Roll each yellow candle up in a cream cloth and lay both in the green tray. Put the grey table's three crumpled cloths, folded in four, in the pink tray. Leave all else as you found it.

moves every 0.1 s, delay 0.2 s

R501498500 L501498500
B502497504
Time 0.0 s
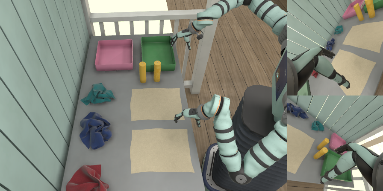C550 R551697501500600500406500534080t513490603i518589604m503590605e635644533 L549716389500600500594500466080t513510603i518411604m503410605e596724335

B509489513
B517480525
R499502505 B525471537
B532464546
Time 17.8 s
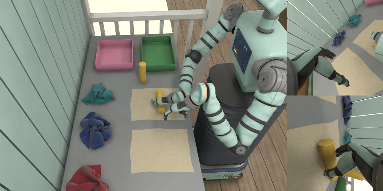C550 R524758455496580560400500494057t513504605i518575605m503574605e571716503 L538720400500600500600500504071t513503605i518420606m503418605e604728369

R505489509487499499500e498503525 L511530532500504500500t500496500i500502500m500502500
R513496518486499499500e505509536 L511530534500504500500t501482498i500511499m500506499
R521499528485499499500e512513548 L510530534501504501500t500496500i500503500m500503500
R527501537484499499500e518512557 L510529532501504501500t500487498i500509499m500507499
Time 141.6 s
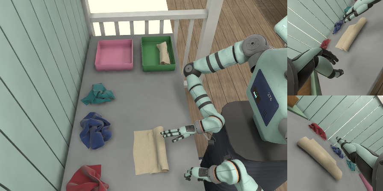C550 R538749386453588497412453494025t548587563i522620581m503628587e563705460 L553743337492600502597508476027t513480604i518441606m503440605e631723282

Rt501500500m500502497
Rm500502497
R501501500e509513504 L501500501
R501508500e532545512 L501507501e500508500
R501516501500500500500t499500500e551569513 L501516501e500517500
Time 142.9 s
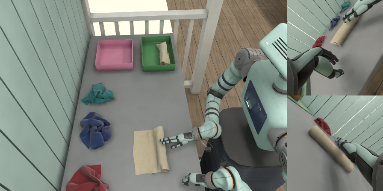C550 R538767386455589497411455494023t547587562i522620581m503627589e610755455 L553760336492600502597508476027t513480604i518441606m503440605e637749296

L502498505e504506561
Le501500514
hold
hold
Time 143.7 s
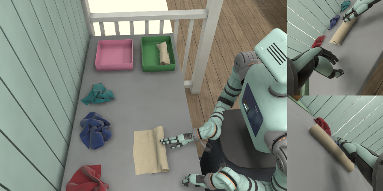C550 R538767386453588497412453494023t547587562i522620581m503627589e616757452 L553761336492600502597508476027t513480604i518441606m503440605e641756326

R503505500
R504506500
R504506500
R503505500500500501500
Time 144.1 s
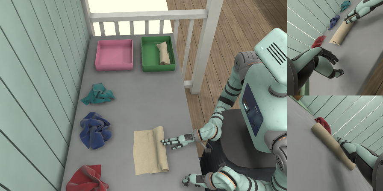C550 R540770386453588497412453494024t547587562i522620581m503627589e618757453 L553760337492600502597509476027t513480604i518441606m503440605e641756326

R503504500m500502497
R501503500
R497502500m501501498
R494500500
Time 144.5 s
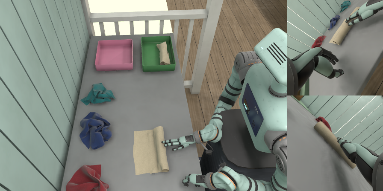C550 R541772386452587497413451494025t547587562i522620581m503629586e618757453 L553760337492600502597509476027t513480604i518441606m503440605e641756326

R490499500m501500499
R486500500m501500499
R484500499m501501497e486499498
R485500499m500500498e486498498
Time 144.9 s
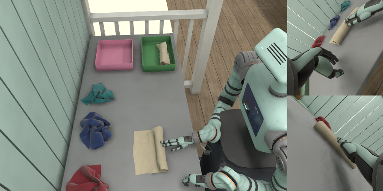C550 R537772386451587497413451494025t547587562i522620581m504631584e615757453 L553760337492600502597509476027t513480604i518441606m503440605e641756326

R485500500i501499502m500500498e487498497
R485500500i501498503m500500497e488498497
R485501499i500497504m500501496e488499497
R485501499i500497504m500499499e488498497
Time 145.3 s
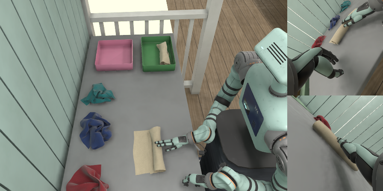C550 R531772386451587497413451494027t547587562i522622579m504631583e611757452 L553760337492600502597509476027t513480604i518441606m503440605e641756326

R485502499i500496505m500498503e488498497 L500498501
R486501500i500495507m500500501e488497497
R486500500i500494507m500499502e488498497
R485500499i500493508m500499503e488497497
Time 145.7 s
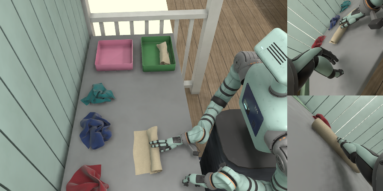C550 R523773385451587497413451494027t547587562i523624577m504630583e604756450 L553760337492600502597509476027t513480604i518441606m503440605e641756326

R485499500i500494507e488497497
R485498500500501499500t499500502i500495506m500499502e488497497
R485499500i500497503m499500500
R485499499i500498502m500499500
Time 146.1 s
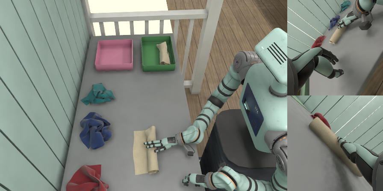C550 R517773385451587497413451495023t547588561i523619584m504629585e599754449 L553760337492600502597509476027t513480604i518441606m503440605e641756326

R485499500t500499503i500500499
R485498500i500503496
R486498500t501498503i500504496m500499500
R486498500t501498503i500503497m500499500
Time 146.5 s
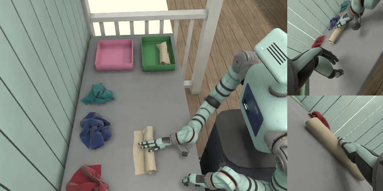C550 R510772384451587497413451495020t547588561i523617585m504627589e594753447 L553760337492600502597509476027t513480604i518441606m503440605e640756326

R485498499t501498503m500503496
R487499499t501498503
R493499500
Rt502498502 L501499500
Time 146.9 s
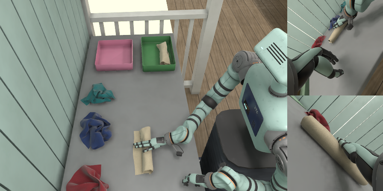C550 R504771384452588497413452495022t547587563i523620582m504624591e590751446 L553760337492600502597509476027t513480604i518441606m503440605e641756326

hold
Rt502499501
R499501500t502499500
R493500500t502499500
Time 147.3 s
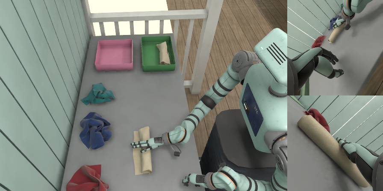C550 R502771384452588497413452495024t547586564i523620582m504626589e589751446 L553760337492600502597509476027t513480604i518441606m503440605e641756326

R488500500
R486499499t500499500e486492499
R485499499t499500500
R485499500
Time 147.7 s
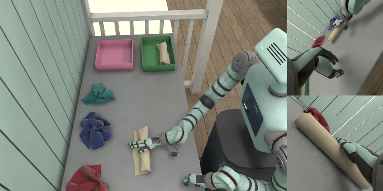C550 R497771384452588497412452495024t547586563i523620582m504626589e585749445 L553760337492600502597509476027t513480604i518441606m503440605e641756326

R486499500
R486499499
R485499499m500499500
R485499500m500503496
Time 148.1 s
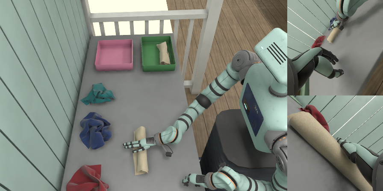C550 R491771383452588497412452495024t547587563i523620582m504626589e580745443 L553760337492600502597509476027t513480604i518441606m503440605e641756326

R486499500t500501500
R486499500t500501499
R486499499
R486498500
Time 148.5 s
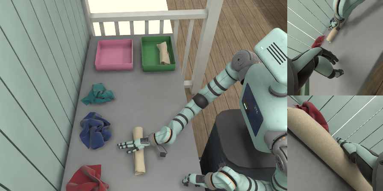C550 R484771383452588497412452495023t547587563i523620582m504626589e575742441 L553760337492600502597509476027t513480604i518441606m503440605e641756326

R485498500m500499500
R485498500m500502497
R486498500
R486498499
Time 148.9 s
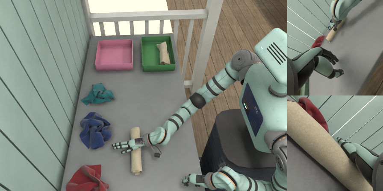C550 R478771382452588498412452495022t547587562i523620582m504625591e571739439 L553760337492600502597509476027t513480604i518441606m503440605e641756326

R487498500
R490498500
R494498500
R498498500
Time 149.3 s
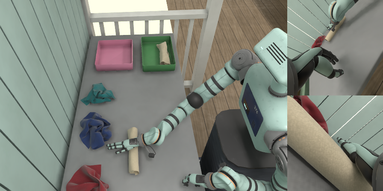C550 R471771382452588498412452495023t547588562i523620582m504626590e567735436 L553760337492600502597509476027t513480604i518441606m503440605e641756326

hold
hold
hold
hold
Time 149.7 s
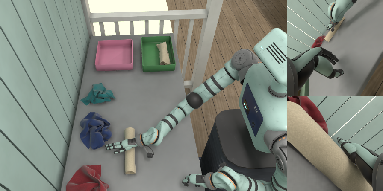C550 R470771382452588498412452495023t547588562i523620582m504626590e566733435 L553760337492600502597509476027t513480604i518441606m503440605e641756326

hold
hold
R501497501
R501496501
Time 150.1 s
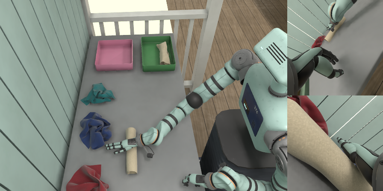C550 R470771382452588498413452495023t547588562i523620582m504626590e566733435 L553760337492600502597509476027t513480604i518441606m503440605e641756326

R501494500
R501491500e496498504
R502489501500500499500e496498505
R504487501500500498500
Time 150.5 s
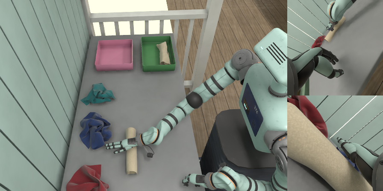C550 R470769382452588498413452495023t547588562i523620582m504626590e565733436 L553760337492600502597508476027t513480604i518441606m503440605e641756326

R510485500500500496500
R516483499500500495500
R519481499500500495500
R521480499500500495500
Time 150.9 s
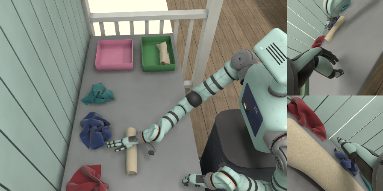C550 R474763382457590497410457495023t547588562i523620582m504626590e566734438 L553760337492600502597508476027t513480604i518441606m503440605e641756326

R519479498501500495500e502502502
R516480498501501496500e496497503
R513479498500501496500e494495503
R512478498500501495500e493493502
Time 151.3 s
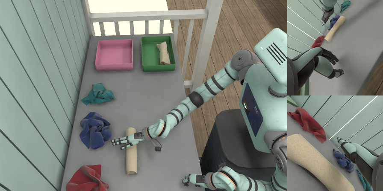C550 R482754381463593498407463495023t547588562i523620582m504626590e568736439 L553760337492600502597509476027t513480604i518441606m503440605e641756326

R510482499e493493501
R506486500501500498500e495495500
R503492500e497497499
R502497500500500499500e498499499
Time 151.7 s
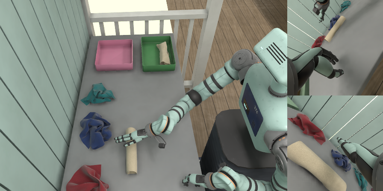C550 R486748380467594499406467496023t547588562i523620582m504626590e566734440 L553760337492600502597509476027t513480604i518441606m503440605e641756326

hold
hold
hold
Rt509493504i499496504m500501498
Rt519472518i497487513m500492506
